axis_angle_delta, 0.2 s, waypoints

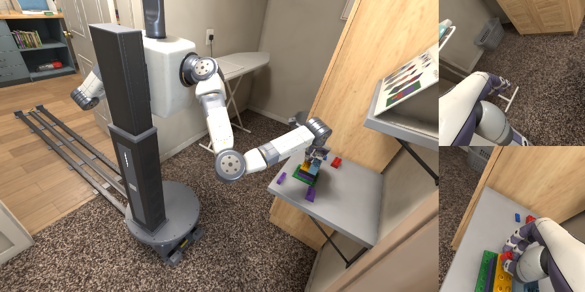R 244 -647 74, 4 1 -100, 95 -32 3, 3, tips 15 37 124, 25 59 125, 6 51 124, -10 43 56, -22 42 51. L 320 300 -10, 0 0 -100, -77 64 0, 96, tips 15 12 123, 21 -106 124, 4 -106 125, -13 -107 122, -28 -104 102. Camera -552 -631 610, 71 37 -60, 53 -85 10

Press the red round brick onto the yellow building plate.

right position: 0.0 0.0 -0.4; gripper: 0.0; thumb: 0.0 1.8 -0.7; index: -0.4 -1.5 -0.6; middle: 0.0 -0.2 -0.1; ring: 0.0 0.0 0.0; little: 0.1 -0.1 0.0
left position: 0.0 0.0 0.0
